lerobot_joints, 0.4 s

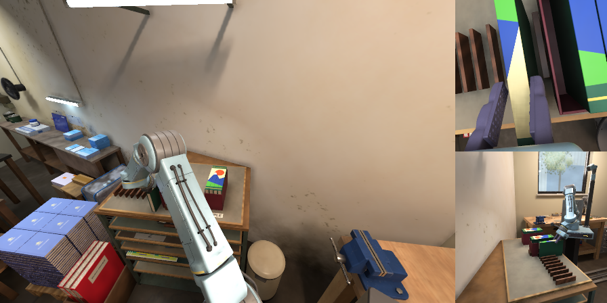R joints 20 44 15 95 -89 48 -81, 663 -202 141, 31 -56 -77, -88 -48 -1, 26. Torso joints 576. Camera -7 112 736, 51 -68 -52, -80 -59 0
{"j1.pos": 20.0, "j2.pos": 44.5, "j3.pos": 15.4, "j4.pos": 94.8, "j5.pos": -89.3, "j6.pos": 47.5, "j7.pos": -80.7, "grip.pos": 36, "t1.pos": 575.7}

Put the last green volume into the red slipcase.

{"j1.pos": 21.0, "j2.pos": 44.8, "j3.pos": 16.0, "j4.pos": 93.9, "j5.pos": -87.9, "j6.pos": 47.3, "j7.pos": -82.8, "grip.pos": 45, "t1.pos": 575.6}
